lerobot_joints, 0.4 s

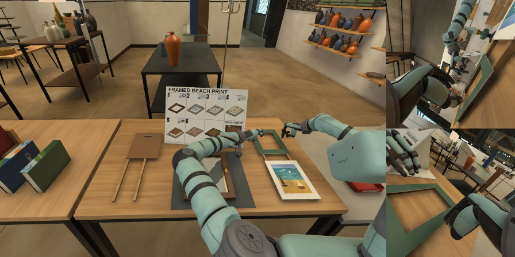R joints 93 49 -64 64 107 -53 23, 736 -117 38, 2 29 -96, 89 43 15, 0, tips 18 37 68, 15 40 104, 5 37 62. L joints 93 53 -84 77 24 22 34, 701 33 54, 53 -55 -65, -10 72 -69, 30, tips 13 -18 104, 18 -61 105, 4 -60 105. Torso joints 131. Base. Camera -30 328 632, 81 4 -59, 5 -100 1
{"right_j1.pos": 92.5, "right_j2.pos": 48.8, "right_j3.pos": -64.3, "right_j4.pos": 63.9, "right_j5.pos": 106.5, "right_j6.pos": -52.6, "right_j7.pos": 23.4, "right_grip.pos": 0, "right_thumb_x.pos": 17.6, "right_thumb_y.pos": 36.9, "right_thumb_z.pos": 67.6, "right_index_x.pos": 14.5, "right_index_y.pos": 39.8, "right_index_z.pos": 104.2, "right_middle_x.pos": 5.3, "right_middle_y.pos": 36.6, "right_middle_z.pos": 62.4, "left_j1.pos": 92.9, "left_j2.pos": 52.8, "left_j3.pos": -83.9, "left_j4.pos": 77.1, "left_j5.pos": 24.2, "left_j6.pos": 22.0, "left_j7.pos": 34.4, "left_grip.pos": 37, "left_thumb_x.pos": 12.8, "left_thumb_y.pos": -17.7, "left_thumb_z.pos": 104.1, "left_index_x.pos": 17.8, "left_index_y.pos": -60.8, "left_index_z.pos": 105.0, "left_middle_x.pos": 3.5, "left_middle_y.pos": -60.3, "left_middle_z.pos": 105.3, "t1.pos": 130.6, "forward.pos": 0.0, "left.pos": 0.0, "turn_left.pos": 0.0}

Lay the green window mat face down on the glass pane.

{"right_j1.pos": 92.6, "right_j2.pos": 48.2, "right_j3.pos": -64.3, "right_j4.pos": 62.7, "right_j5.pos": 106.3, "right_j6.pos": -52.3, "right_j7.pos": 22.8, "right_grip.pos": 0, "right_thumb_x.pos": 18.2, "right_thumb_y.pos": 37.3, "right_thumb_z.pos": 67.9, "right_index_x.pos": 13.9, "right_index_y.pos": 39.8, "right_index_z.pos": 104.1, "right_middle_x.pos": 5.3, "right_middle_y.pos": 36.6, "right_middle_z.pos": 62.3, "left_j1.pos": 93.4, "left_j2.pos": 51.9, "left_j3.pos": -84.9, "left_j4.pos": 75.0, "left_j5.pos": 22.0, "left_j6.pos": 25.2, "left_j7.pos": 33.2, "left_grip.pos": 38, "left_thumb_x.pos": 13.0, "left_thumb_y.pos": -17.6, "left_thumb_z.pos": 104.1, "left_index_x.pos": 17.8, "left_index_y.pos": -60.9, "left_index_z.pos": 105.0, "left_middle_x.pos": 3.6, "left_middle_y.pos": -61.0, "left_middle_z.pos": 104.5, "t1.pos": 130.6, "forward.pos": 0.1, "left.pos": 0.0, "turn_left.pos": 0.0}
